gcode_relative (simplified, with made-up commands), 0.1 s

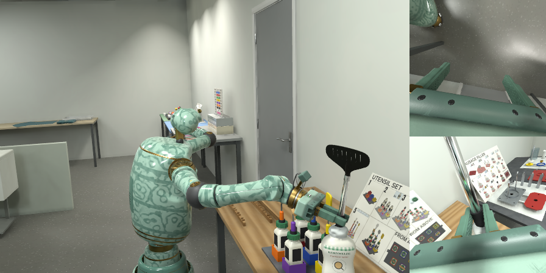R 477 -885 1089, 68 -67 -30, -70 -72 0, 22. L 196 676 965, 0 0 -100, 0 100 0, 110. Base. Camera -52 -1783 1502, 17 97 -16, 98 -18 -5

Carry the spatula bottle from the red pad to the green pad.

T1 G91 G1 X-0.4 Y-0.2 Z-1.5 A0.0 B0.0 C0.0 S0.0
